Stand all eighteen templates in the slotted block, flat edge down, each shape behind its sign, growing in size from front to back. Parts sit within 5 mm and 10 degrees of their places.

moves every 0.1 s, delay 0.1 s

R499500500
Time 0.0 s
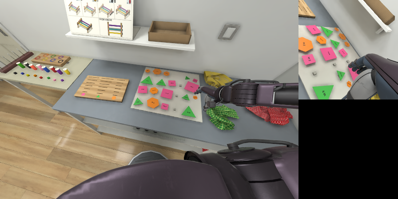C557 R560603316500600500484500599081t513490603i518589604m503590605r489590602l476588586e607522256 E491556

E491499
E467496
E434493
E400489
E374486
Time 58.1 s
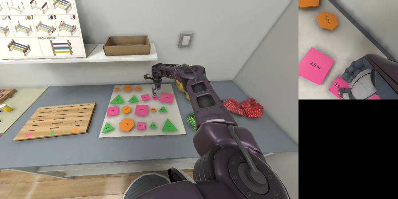C547 R507630384501588452497548587018t513524604i520554605m505555605r492534556l482533550e539559329 E472547

hold
R500499499500500500500
hold
hold
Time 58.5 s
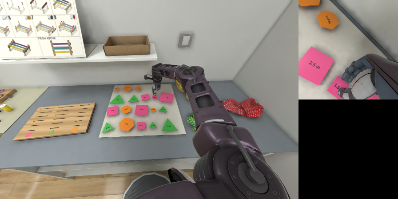C547 R507630385502588452496548587018t513524604i520554605m505555605r492534556l482533550e539560329 E472547

hold
R500499492
R501499486
R502499482
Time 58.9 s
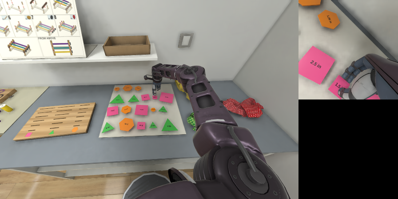C547 R508631383502588452496548587018t513524604i520554605m505555605r492534556l482533550e540559329 E472547

R501498483
R500499488
hold
hold
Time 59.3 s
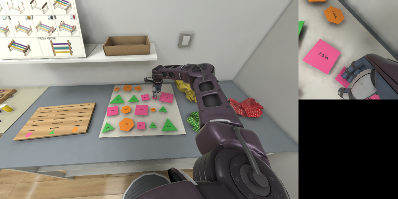C547 R508630378502588452496548588018t513524604i520554605m505555605r492534556l482533550e546556328 E472547

hold
R500500499
R500501500
R500502500500501499500
R500502499
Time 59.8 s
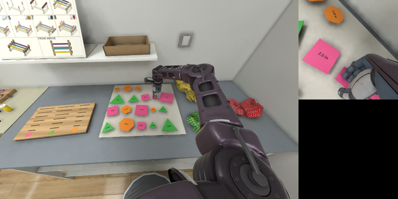C547 R508631378502588452496548587018t513524604i520554605m505555605r492534556l482533550e546557328 E472547

R500502499
R500502499
R500502499i500501500
R500499499m500501500
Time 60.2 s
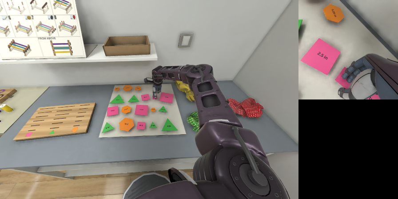C547 R508632379502588452497548588017t513524604i520553605m505554605r492534556l482533550e545557328 E472547

hold
Ri500503500
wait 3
R499498498i501501501
R499496499
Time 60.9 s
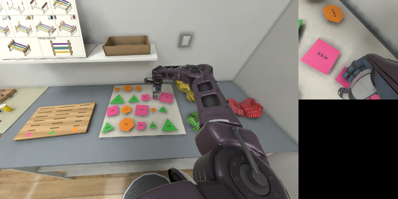C547 R508632379502587452497548587019t513523604i520555605m505555605r492534556l482533550e545557328 E472547

R499496505500499500500
R499498511i500499500
R498500514
R499501513500500501500
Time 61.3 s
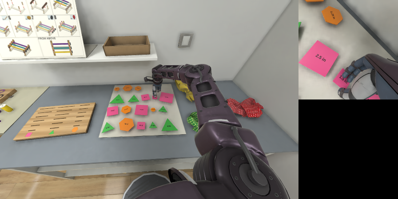C547 R508631381502587451497549587019t513523604i521556606m505555605r492534556l482533550e543558329 E472547

R499503508
R500506502
R499506500
R500505499
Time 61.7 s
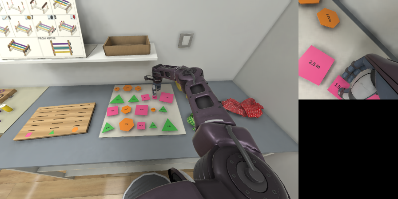C547 R508632385502587451496549587019t513523604i520555606m505555605r492534556l482533550e539561329 E472547

hold
hold
hold
R499499499
hold
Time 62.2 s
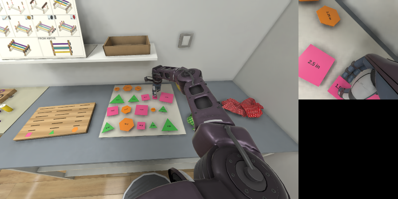C547 R508634385502587451496549587019t513523604i520555606m505555605r492534556l482533550e538562329 E472547

R499500499
R500501499
R500502499
R500502499
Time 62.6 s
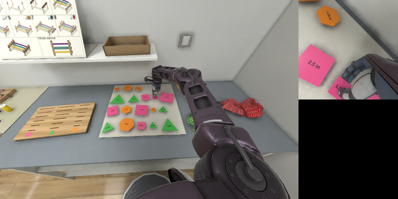C547 R508634385502587451496549587019t513523604i520555606m505555605r492534556l482533550e538562329 E472547

R499502499
R500503499
R500499499
hold
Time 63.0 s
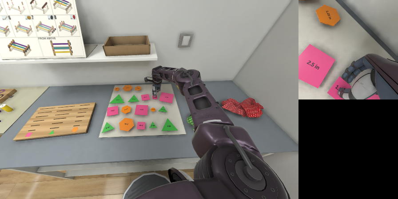C547 R508635385501587452496548587018t513523604i520554605m505554605r492534556l482533550e537563329 E472547

Ri500502500
Ri500501500
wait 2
R500498497506500499500t500497500i499504500m500503500
R500497494511500499500t500495500i499507500m500506500
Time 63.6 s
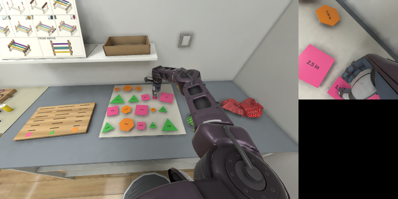C547 R508635385502587451496549587019t513523604i520555605m505555605r492534556l482533550e537563329 E472547

R500496492514500500500t500495500i499508500m500505500
R500496492514500501500i500504500
R500496493513500501500i501500500
R499497493512500500500
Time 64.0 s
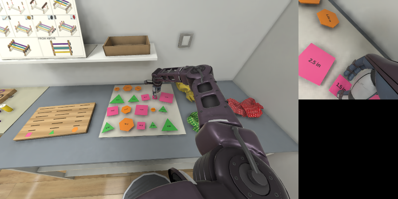C547 R508634384502594467496533594030t513519604i519562605m505560605r492534556l482533550e547557328 E472547

R499498495508501500500
hold
R500502499501500500500
R500504499e503509498
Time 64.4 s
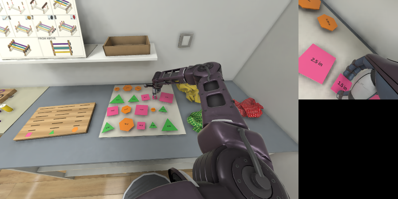C547 R508634382501597478497522597030t513518604i520561605m505561605r492534556l482533550e551555327 E472547

R500505499
hold
hold
R499500499
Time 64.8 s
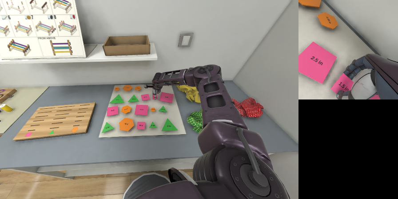C547 R508635383502598478496522597030t513518604i520561605m505561605r492534556l482533550e552557327 E472547

hold
hold
R500500498498500501500t500505500i500496500m500496500
R500500497496500501500i500498500m500498500
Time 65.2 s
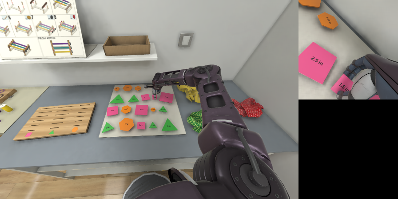C547 R508635383502598478496522598030t513518604i520560605m505561605r492534556l482533550e552557327 E472547

R500501497495500501500t501508499i499497500m500496499r500500498l501500498
R500500497495500500500
R500499498492500499500t500507498i500497499m500496499r500500497
R500498499490500499500i500497500l500500498
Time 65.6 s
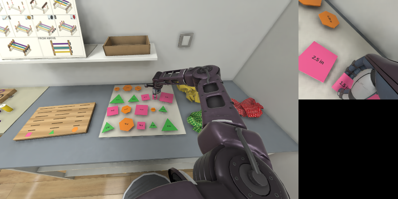C547 R508635382500596472496528596021t513523604i519557605m505557605r492534554l482533549e551557327 E472547

R499497500r500500498
R499498499497500500500i500498500m500498500r500501498
Rt500502500l500501499
Rt500502500i500498499m500498499l500501499
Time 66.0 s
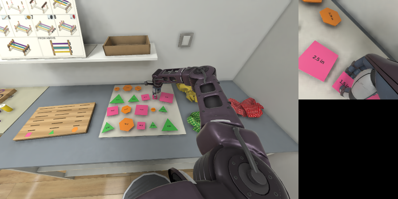C547 R508635381501593463496537593014t513528603i520555605m505555604r492534552l482533547e548558327 E472547

R500499499t500494502i500502501m500502501r500500502l500500501
hold
hold
Rr500500502l500500501
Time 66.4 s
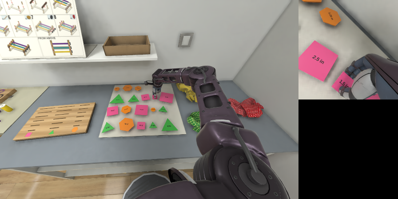C547 R508635382501593463497537593018t513525604i520556606m505556605r492534552l482533547e548558328 E472547

Rt500502500i500495499m500497500r500499503l500500503
R500499500497500500500t500505500i500493499m500494500
R500499501494500499500
R499498501494500499500t500505500i500499500m500499499
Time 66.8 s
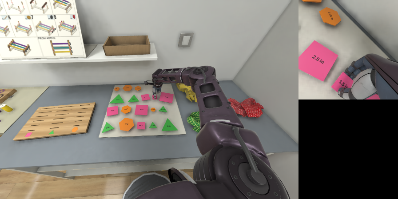C547 R508635382501593462496538592017t513525604i520554606m505555606r492534555l482533550e548559328 E472547

R498498500t500504500i500501500m500501499
R499497500t500504500
R500497500t500504500
R500497501t500505500
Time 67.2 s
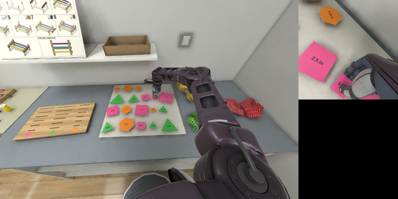C547 R508634382502590457497543590011t513530605i520553606m506554605r492533556l482533550e545560328 E472547

R499497501t500505500
R499495496503500500500t500502500i500498500
R500491488508500501500t500505498i499496499m500497499r500500499l501500499
R501488485511500501500t501509496i499493498m499495498r500500497l501500498
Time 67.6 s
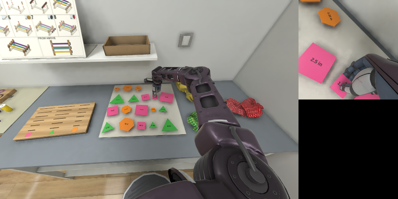C547 R508633383502591458497542591008t513533605i520554606m506554605r492533556l482533550e545559328 E472547

R501486487512500501500t501513495i499492498m499492498
R500484492511500500500t501510496l500500498
R499481496508500500500r500500497l500500498
R499483498505500500500i499494498
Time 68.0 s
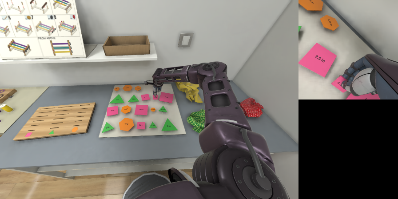C547 R508628379501596473496527596000t513538603i520549605m505550604r492533553l482533548e555553326 E472547

Rl500500498
Rr500500498l500500498
hold
hold
R499498499t501508497i499495498r500501498l500501498
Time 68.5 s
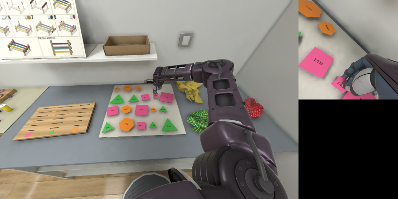C547 R508624379501597477497523597000t513538603i520549605m505550605r492533550l482533545e557551325 E472547

R499496499t500506498i499496499m500497499
Rt500504498i499497499m500498499
Rt500503498i500498499r499501499l500501499
Rt500503499m500499499
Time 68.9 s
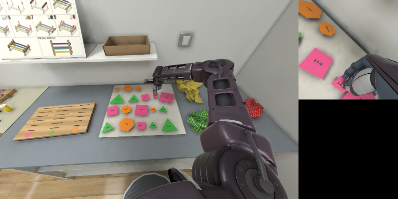C547 R508624379501597477496523597000t513537603i519549605m505550605r492534548l482534544e557551325 E472547

Rt500503500r500501500l500500501
Ri500499500m501500500r500501501
Rr500500502 B501502500
Rl501499501 B502509500
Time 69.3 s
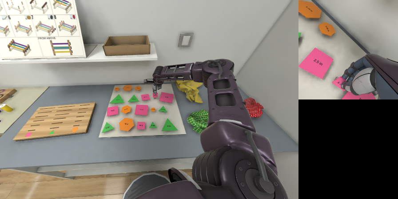C547 R508624379501597477496523597000t513537604i520549605m505551605r492535548l482535544e557551325 E472547

Ri499498500m500498500 B505519500
Rr500500501 B508529500
B510539500
Ri500497499m500497499l500500501 B512547500
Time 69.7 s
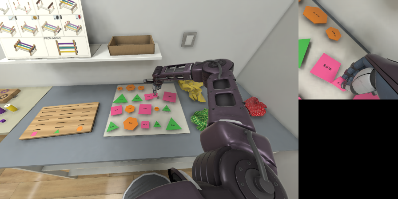C547 R507623378501597477496523597000t513537604i519549606m506550605r492535550l482534545e558551325 E472547

Rt501504499 B514554500
B516559499
B517563499
B518567500
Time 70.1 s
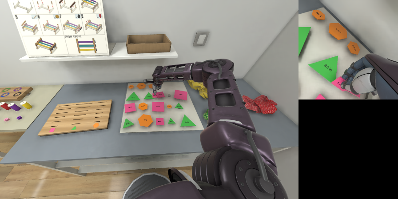C547 R507623379501597477496523597000t513537604i520549605m506550605r492535550l482534546e560551326 E472547

B518568500
B518569500
B517567500
B517564500
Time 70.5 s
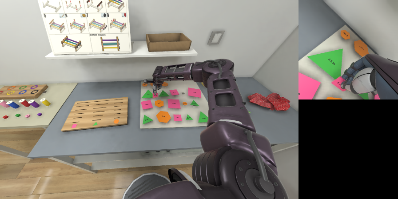C547 R508623379501597477496523597000t513537605i520549605m506550605r492535550l482534546e561551326 E472547

B516559499
B514552500
B512546500
B510537500
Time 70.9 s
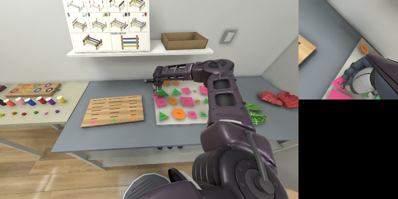C547 R508624379501597477496523597000t513537605i520549605m506550605r492535550l482534546e560551326 E472547

B507528500
B505518500
R501499499
hold
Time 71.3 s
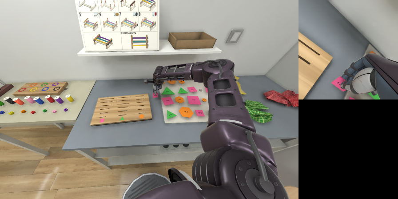C547 R509623379501597477497523597000t513537605i520549605m506550605r492535550l482534546e559551325 E472547

hold
hold
hold
hold
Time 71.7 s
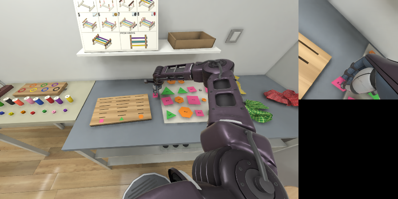C547 R508624379501597477496523597000t513537605i520549605m506550605r492535550l482534546e557551325 E472547

hold
hold
R493497496
R484495492500499499500
